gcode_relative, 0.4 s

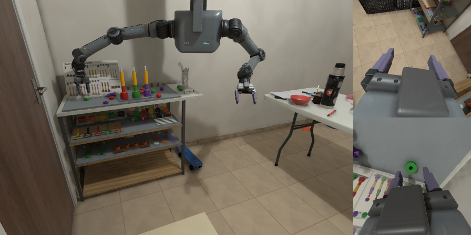R 196 -839 895, 0 1 -100, 85 -53 0, 57. L 357 320 923, 78 0 -62, 0 -100 0, 94. Base. Camera 1534 30 1326, -91 -11 -41, -12 99 0

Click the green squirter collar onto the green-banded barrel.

T1 G91 G1 X-1.9 Y-0.2 Z-12.1
